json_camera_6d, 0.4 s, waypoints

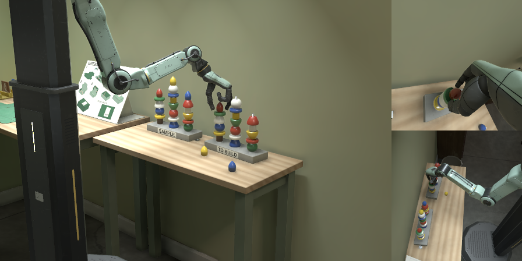R 105 -105 2279, 0 96 28, 100 -1 5, 25, tips 19 25 148, 20 87 150, 8 52 89, -13 49 79. Camera 738, 0 -96 -28
{"arm": {"position": [0.105, -0.105, 2.279], "rotation": [-0.047, -0.278, 0.959, 0.999, -0.013, 0.045], "gripper": 0.025, "thumb": [0.019, 0.025, 0.148], "index": [0.020, 0.087, 0.150], "middle": [0.008, 0.052, 0.089], "ring": [-0.013, 0.049, 0.079]}}

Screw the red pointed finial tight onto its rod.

{"arm": {"position": [0.106, -0.104, 2.279], "rotation": [-0.530, -0.238, 0.814, 0.848, -0.153, 0.508], "gripper": 0.025, "thumb": [0.019, 0.025, 0.148], "index": [0.020, 0.086, 0.150], "middle": [0.008, 0.052, 0.089], "ring": [-0.013, 0.049, 0.080]}}
